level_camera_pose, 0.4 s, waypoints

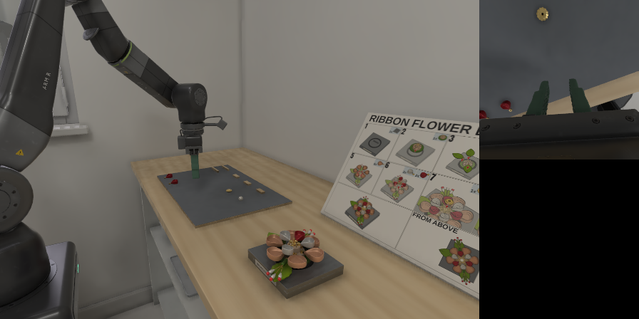R -136 260 799, 1 100 0, 17 0 -99, 30. Base. Camera 346, 0 27 96, 100 1 0
R466565450501600500517500401030 B500500500

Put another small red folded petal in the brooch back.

R446568477500600500534500406030
